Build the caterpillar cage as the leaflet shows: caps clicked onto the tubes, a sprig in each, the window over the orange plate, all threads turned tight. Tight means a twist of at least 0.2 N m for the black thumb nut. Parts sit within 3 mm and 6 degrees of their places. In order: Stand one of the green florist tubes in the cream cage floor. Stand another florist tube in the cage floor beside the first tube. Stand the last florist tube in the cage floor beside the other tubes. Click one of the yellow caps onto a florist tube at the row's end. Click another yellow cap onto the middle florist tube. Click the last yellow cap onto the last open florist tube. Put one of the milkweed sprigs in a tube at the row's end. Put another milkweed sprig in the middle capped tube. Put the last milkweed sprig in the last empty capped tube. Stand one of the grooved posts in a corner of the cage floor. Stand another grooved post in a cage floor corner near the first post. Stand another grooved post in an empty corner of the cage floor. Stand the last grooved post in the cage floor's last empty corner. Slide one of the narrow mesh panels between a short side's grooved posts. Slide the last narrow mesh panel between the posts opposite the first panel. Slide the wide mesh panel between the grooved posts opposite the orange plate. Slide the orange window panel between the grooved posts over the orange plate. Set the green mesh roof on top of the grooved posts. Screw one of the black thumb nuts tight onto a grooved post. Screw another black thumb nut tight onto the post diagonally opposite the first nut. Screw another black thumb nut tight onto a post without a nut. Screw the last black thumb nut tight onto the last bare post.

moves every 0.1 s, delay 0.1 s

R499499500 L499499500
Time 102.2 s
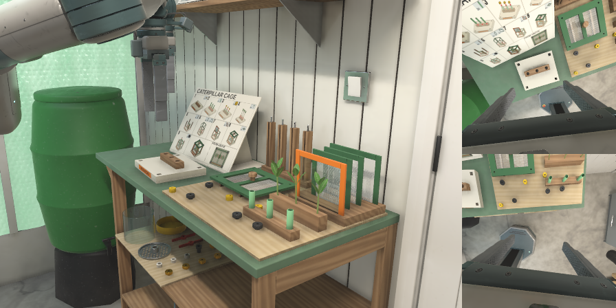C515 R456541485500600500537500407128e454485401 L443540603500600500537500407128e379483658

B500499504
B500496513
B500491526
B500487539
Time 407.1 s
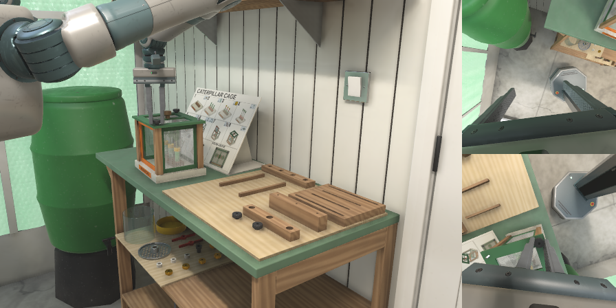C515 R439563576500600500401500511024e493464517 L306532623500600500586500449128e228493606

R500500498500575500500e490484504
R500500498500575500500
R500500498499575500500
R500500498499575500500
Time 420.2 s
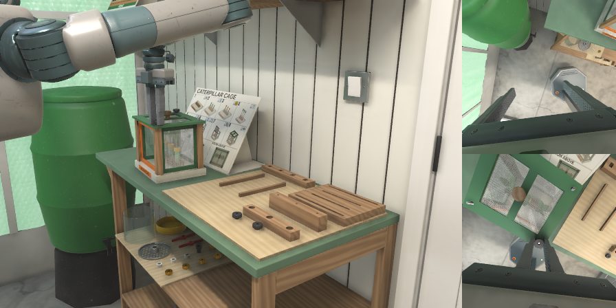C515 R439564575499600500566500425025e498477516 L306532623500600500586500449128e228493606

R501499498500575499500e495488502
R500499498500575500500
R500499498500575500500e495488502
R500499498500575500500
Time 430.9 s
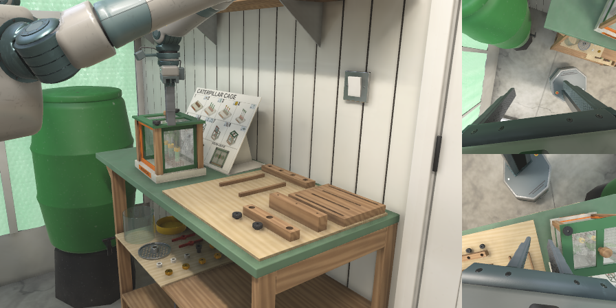C515 R457562556500600501474498597044e504466490 L306532623500600500586500449128e228493606

R540529448499485500500e525552434
R540530449499486499500e518549435
R539531449499486499500
R539532450500486499500e506544433
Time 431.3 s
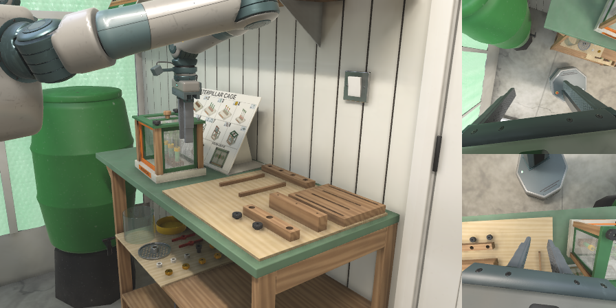C515 R470572540499600501459499591044e511482468 L306532623500600500586500449128e228493606

R539532449499486499500e501543433
R540532450500486500500e495540434
R540531450499486499500
R540531450500486500500
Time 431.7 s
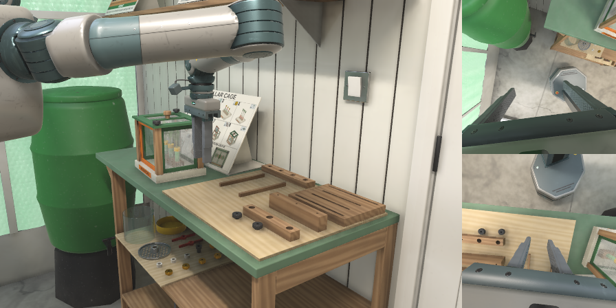C515 R483583524499600501445499583044e510496445 L306532623500600500586500449128e228493606

R539530449500485499500
R539529450500486499500
R538528452500486499500
R533527458500488499500
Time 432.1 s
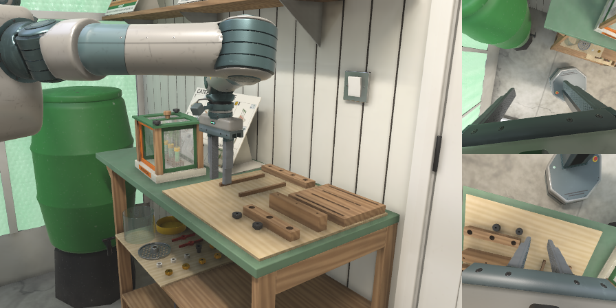C515 R496593508499600501432499573044e504504426 L306531622500600500586500449128e228493606

R527525465499490499500
R519524476499493499500
R512522484
R506515492500498500500
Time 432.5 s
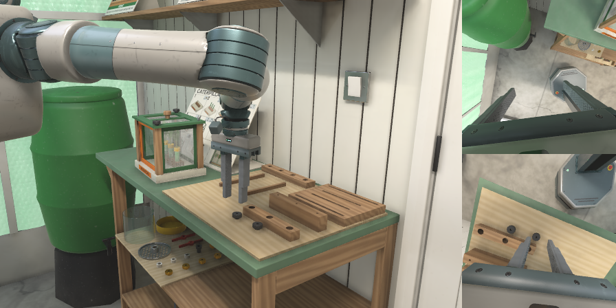C515 R503601499500600500425500567044e501507418 L306531622500600500586500449128e228493606

hold
R500502498
hold
R499499499
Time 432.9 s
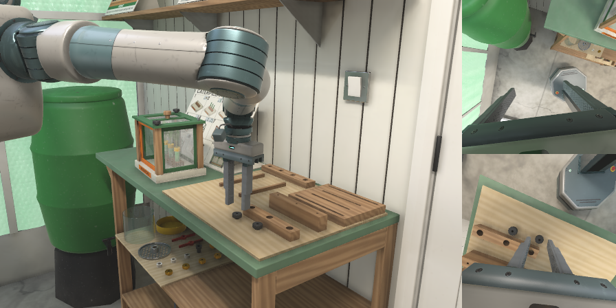C515 R504603498500600500425500566044e500508418 L306532623500600500586500449128e228493606

hold
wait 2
R499499501
hold
hold
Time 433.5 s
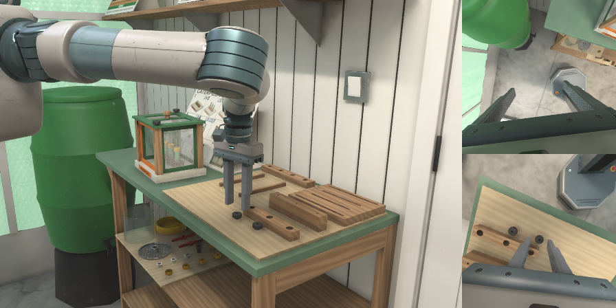C515 R504603498500600500425500566044e501508418 L306532623500600500586500449128e228493606

R499499500
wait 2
R499507499
R499515499
R499521499
